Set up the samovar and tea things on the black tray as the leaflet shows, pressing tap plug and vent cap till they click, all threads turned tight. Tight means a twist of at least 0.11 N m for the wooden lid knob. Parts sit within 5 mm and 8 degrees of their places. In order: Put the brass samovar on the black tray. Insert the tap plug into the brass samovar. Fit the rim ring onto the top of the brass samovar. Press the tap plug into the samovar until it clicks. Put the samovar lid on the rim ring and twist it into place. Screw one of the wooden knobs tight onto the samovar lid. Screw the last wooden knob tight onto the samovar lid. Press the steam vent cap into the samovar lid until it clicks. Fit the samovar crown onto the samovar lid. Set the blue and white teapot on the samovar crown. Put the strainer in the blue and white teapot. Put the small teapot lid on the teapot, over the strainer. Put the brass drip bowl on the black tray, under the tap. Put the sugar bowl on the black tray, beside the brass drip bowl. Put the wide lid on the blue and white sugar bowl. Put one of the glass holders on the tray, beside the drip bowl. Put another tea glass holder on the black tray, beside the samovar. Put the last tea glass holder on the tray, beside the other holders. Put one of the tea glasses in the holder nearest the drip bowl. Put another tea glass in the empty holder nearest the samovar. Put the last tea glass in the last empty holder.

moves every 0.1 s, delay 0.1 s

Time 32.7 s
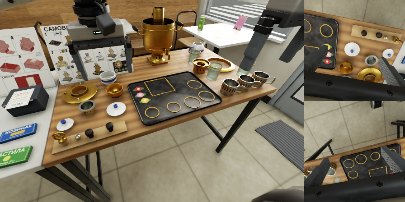C543 R564535317500600500405500468110e615495268 L469549329500600500405500468110e420508278 E481543

hold
B500500498
B500500494
B500500489
B500500483
B501500476
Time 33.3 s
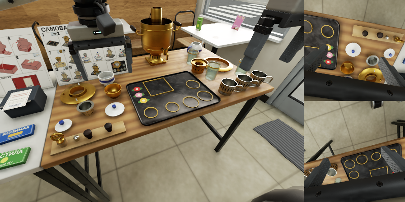C543 R564535317500600500405500468110e615495268 L469549329500600500405500468110e420508278 E481543

B501500470
R501500500 L501500500 B501500465
L501500500 B500500460
B500500455
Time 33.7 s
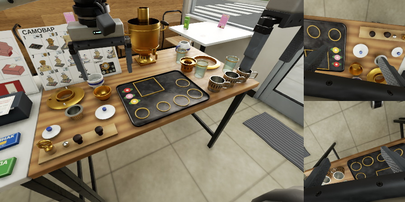C543 R564535317500600500405500468110e615496268 L469549329500600500405500468110e420508278 E481543

B501500450
B501500445
B501500440
R501500499 L501500500 B501500436
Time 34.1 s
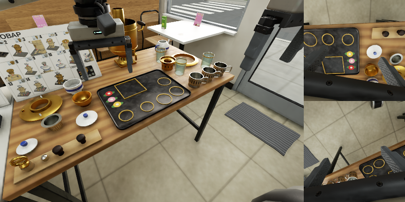C543 R564535317500600500405500468110e615496268 L469549329500600500405500468110e420508278 E481543

B501500432
B501500429
B501500425
B501500422
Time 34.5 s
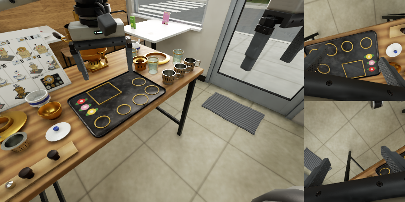C543 R564535317500600500405500468110e615496268 L470549329500600500405500468110e420508278 E481543

B501500420
B501500418
B502500415
B502500414
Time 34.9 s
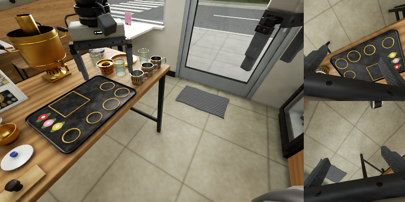C543 R564535317500600500405500468110e615496268 L470549329500600500405500468110e420508278 E481543

B502500413
B501499413
B501499412
B501500413
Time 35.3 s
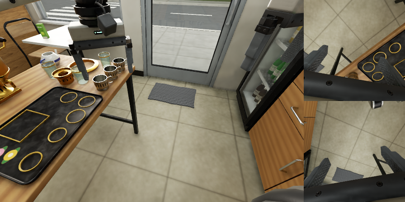C543 R564535317500600500405500468110e615496268 L470549329500600500405500468110e421508278 E481543

B501500413
B501500414
B501500415
B502500417
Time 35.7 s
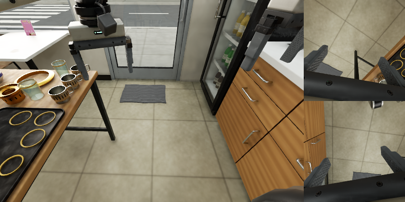C543 R564535317500600500405500468110e615496268 L470549329500600500405500468110e421508278 E481543

B502500420
B501500423
B501500425
B501500428
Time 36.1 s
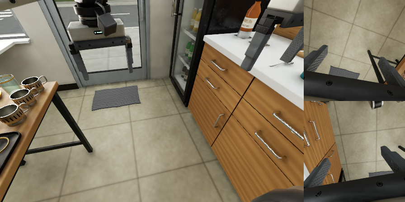C543 R564535317500600500405500468110e615496267 L470550329500600500405500468110e421508278 E481543

B501500432
B501500436
B501500440
B501500444
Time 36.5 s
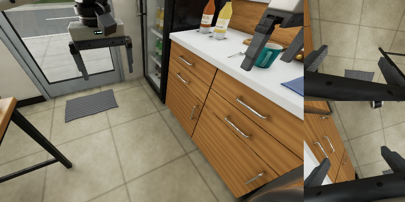C543 R564535317500600500405500468110e615496268 L470549329500600500405500468110e420508278 E481543

B501500449
B501500454
R499500500 L499500500 B500500460
B500500465
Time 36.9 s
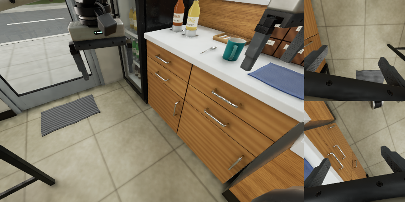C543 R564535317500600500405500468110e615496268 L470549329500600500405500468110e420508278 E481543

B500500471
B501500476
B501500482
R499500501 L499500500 B500500488
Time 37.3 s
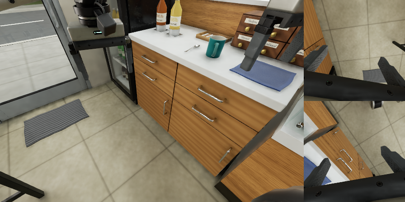C543 R564535317500600500405500468110e615496268 L469549329500600500405500468110e420508278 E481543

B500500494
B501500500
B502500505
B504500511
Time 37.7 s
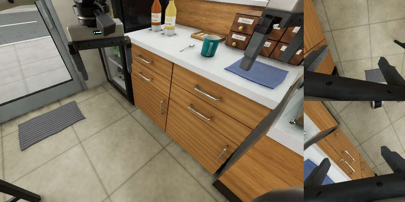C543 R564535317500600500405500468110e614495268 L469549329500600500405500468110e420508278 E481543

B507500517
B510500524
L499500500 B512500529
B514500534
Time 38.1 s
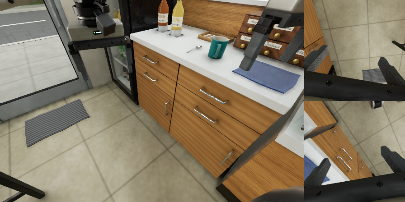C543 R564535317500600500405500468110e614495268 L469549329500600500405500468110e420508278 E481543

R499500500 B516501539
B518501545
R499500501 B520501550
B522501555
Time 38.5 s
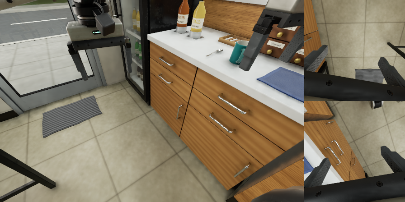C543 R564535317500600500405500468110e614495268 L469549329500600500405500468110e420508278 E481543

B524501559
L499501500 B525502563
B527502567
L499500500 B528502571
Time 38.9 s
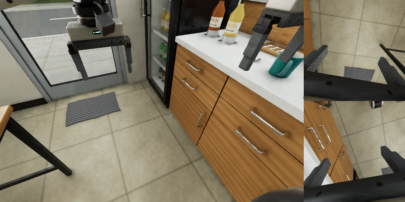C543 R564535317500600500405500468110e614495268 L469549329500600500405500468110e420508278 E481543

B530502574
B531502577
R499500500 B532502580
B533502582
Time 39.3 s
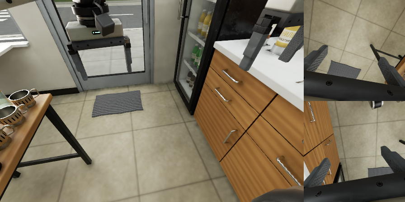C543 R564535317500600500405500468110e614495268 L469549329500600500405500468110e420508278 E481543

B534503584
B534503585
B535503587
B535503587
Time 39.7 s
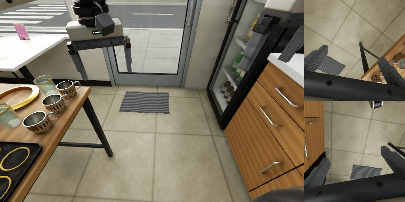C543 R564535317500600500405500468110e614495268 L469549329500600500405500468110e420508277 E481543

B535503588
B535503588
L499500499 B535502587
B535502586
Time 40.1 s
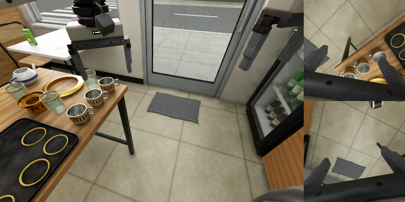C543 R564535317500600500405500468110e614495268 L469549329500600500405500468110e420508278 E481543

B534503585
B534503584
B533503582
B532502580
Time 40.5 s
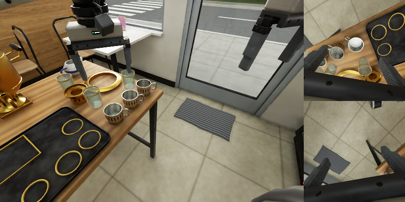C543 R564535317500600500405500468110e614495268 L469549329500600500405500468110e419508277 E481543

B530502577
B529502573
B528502570
B527501567
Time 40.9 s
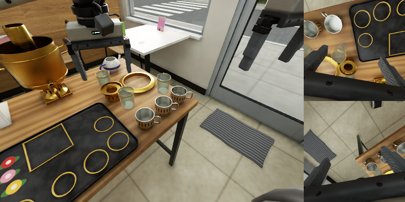C543 R564535317500600500405500468110e614495268 L469549329500600500405500468110e419508277 E481543

L501500500 B525501563
B524501558
B522501553
B520501549
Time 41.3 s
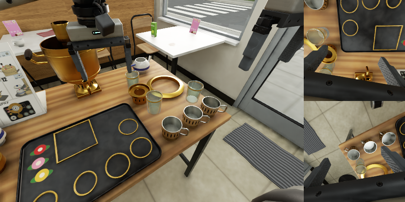C543 R564535317500600500405500468110e614495268 L469549329500600500405500468110e420508278 E481543

B518501544
B516501539
B513500534
R501500499 B511500528
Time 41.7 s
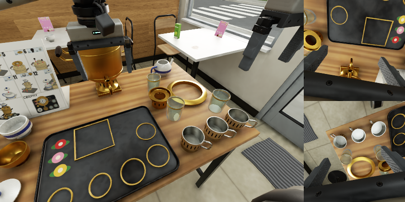C543 R564535317500600500405500468110e614495268 L469549329500600500405500468110e420508278 E481543

L501499500 B509500522
B507500516
R501500500 L501500500 B504500511
hold
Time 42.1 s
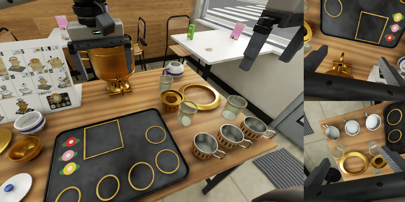C543 R564535317500600500405500468110e615495268 L469549329500600500405500468110e420508278 E481543

hold
hold
hold
hold
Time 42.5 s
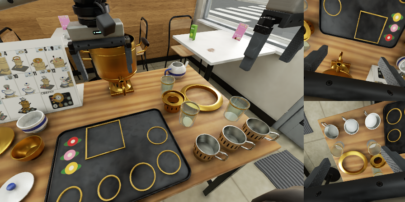C543 R564535317500600500405500468110e615495268 L469549329500600500405500468110e420508278 E481543

E505501
E525504
E551508
E570510
E568510
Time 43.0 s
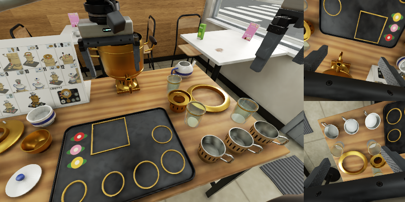C544 R571535312500600500403500476110e618495258 L478549331500600500403500476110e424507284 E486544

E546507
hold
hold
hold
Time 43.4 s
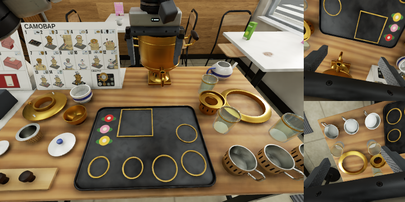C546 R589534293500600500400500499110e622494231 L502548334500600500400500499110e440507301 E499546

hold
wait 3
R501500500500501500500
R503501500501505502500
R505502501501509503500
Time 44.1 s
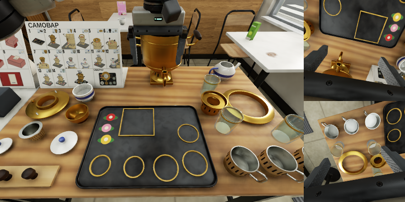C546 R589534293500600500400500500110e622494230 L503548334500600500400500500110e440507301 E500546

R508504501501513505500
R509505501501517506500
R510507502501520508500e508520493
R510509504501523510500
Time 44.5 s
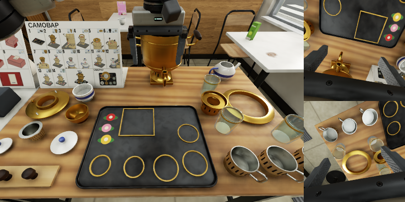C546 R592535293494600502402493519110e624500228 L503548334500600500400500500110e440507301 E500546

R509512506500525511500
R507514508498526512500e508528501
R503516510496526512500e508532506
R498517512495526512500e507534510
